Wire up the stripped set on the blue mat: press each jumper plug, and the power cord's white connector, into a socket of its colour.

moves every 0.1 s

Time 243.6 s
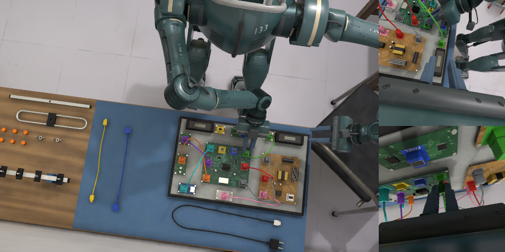C578 R548843295490571431599500486013e491766327 L599819306426566510514501599026e669776369

R500506500e499506499
R500508500e499506499
R499509499e502504500
R499511499e502505500
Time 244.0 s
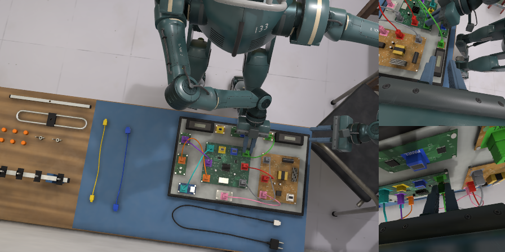C578 R549844295490570430599500486013e491767327 L599818306426566510514501599026e669775369

R499512499
R499514499
R499514499
R499513499
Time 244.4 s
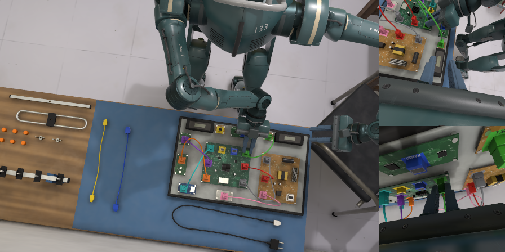C578 R549845296490570429599500486013e492767327 L599818306426566510514501599026e669775369

hold
hold
R499506499502500500500
R500501499501500500500
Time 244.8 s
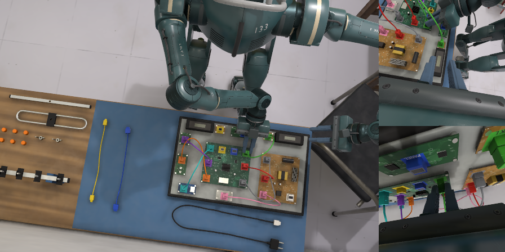C578 R549845295490570429599500486013e492767327 L599818306426566510514501599026e669775369

R500499499500500500500
hold
hold
hold
R500499499500500500516
